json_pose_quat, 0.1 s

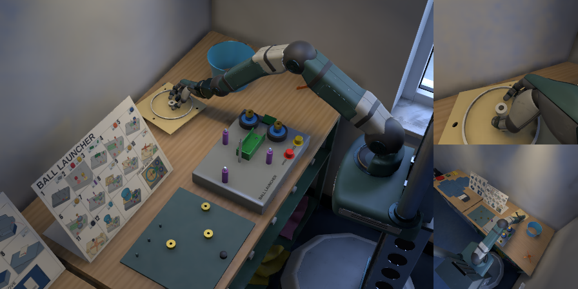R 811 -65 872, 53 44 -73, 64 -77 -1, 26, tips 16 18 124, 16 75 125, 7 42 69. Base. Camera 52 1210 2249, 28 -62 -74, -91 -42 0
{"arm": {"position": [0.811, -0.065, 0.872], "rotation": [0.128, -0.874, -0.315, -0.347], "gripper": 0.026, "thumb": [0.016, 0.018, 0.124], "index": [0.016, 0.075, 0.125], "middle": [0.007, 0.042, 0.069]}, "base": [0.000, 0.000, 0.000]}

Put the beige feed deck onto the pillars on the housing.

{"arm": {"position": [0.811, -0.065, 0.881], "gripper": 0.028, "thumb": [0.015, 0.018, 0.124], "index": [0.015, 0.075, 0.125], "middle": [0.007, 0.043, 0.074]}}
